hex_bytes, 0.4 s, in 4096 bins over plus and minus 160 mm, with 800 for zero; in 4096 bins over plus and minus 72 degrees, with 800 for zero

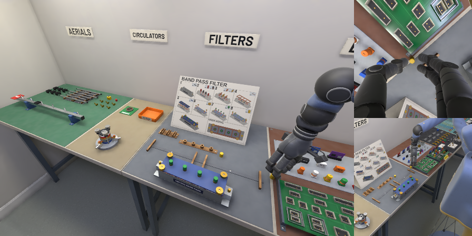R 396 514 384, -6 100 -2, -94 -6 -34, 22, tips 0 -23 177, 15 21 178, -15 21 178. Camera 577, 0 57 82, 100 1 0

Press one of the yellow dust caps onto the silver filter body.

8027FF8428047F87F2DA3800800800800800800800800800
